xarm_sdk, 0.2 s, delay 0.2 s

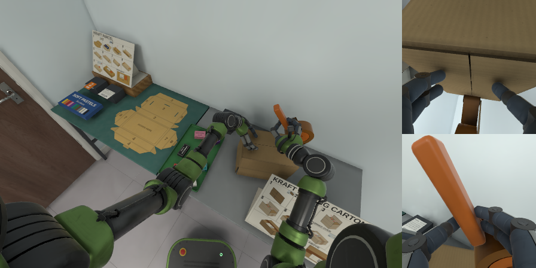R 583 -315 381, 98 -15 -14, -9 -94 34, 17, tips 0 -16 145, 12 15 145, -12 22 146. L 601 -235 213, -25 -67 -70, 96 -25 -10, 65, tips 0 40 145, 12 -40 146, -12 -43 147. Base. Camera 105 3 933, 59 3 -81, 6 -100 0
right.set_servo_cartesian([583.2, -314.6, 380.8, 112.3, -68.4, 60.5])
right.set_gripper_position(116)
right.move_thumb(0.0, -16.3, 145.2)
right.move_index(11.5, 14.5, 145.0)
right.move_middle(-11.5, 21.6, 146.2)
left.set_servo_cartesian([600.5, -235.5, 212.6, -172.0, 45.3, 81.1])
left.set_gripper_position(439)
left.move_thumb(0.0, 40.5, 144.8)
left.move_index(11.5, -40.0, 146.1)
left.move_middle(-11.5, -43.4, 146.6)
base.move(0.0, 0.0, 0.0)

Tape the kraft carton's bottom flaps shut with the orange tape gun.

right.set_servo_cartesian([591.3, -266.6, 375.4, 112.3, -68.2, 60.5])
right.set_gripper_position(18)
right.move_thumb(0.0, 9.9, 133.1)
right.move_index(11.5, -2.0, 137.5)
right.move_middle(-11.5, -7.4, 133.1)
left.set_servo_cartesian([636.8, -200.0, 275.3, -172.9, 40.9, 80.9])
left.set_gripper_position(513)
left.move_thumb(0.0, 47.9, 145.9)
left.move_index(11.5, -44.4, 146.7)
left.move_middle(-11.5, -43.7, 146.6)
